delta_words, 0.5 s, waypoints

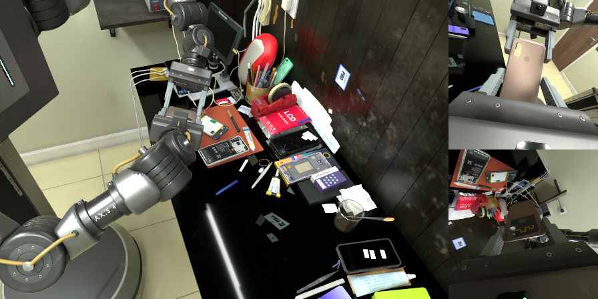R -85 600 629, -1 39 92, -98 -21 8, 76. L -85 625 686, -15 38 -91, -97 -21 7, 75. Camera 879, 3 75 66, 100 -4 0

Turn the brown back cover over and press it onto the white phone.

R away 1 tipaway 0 open 24 L near 1 tipaway 0 close 3
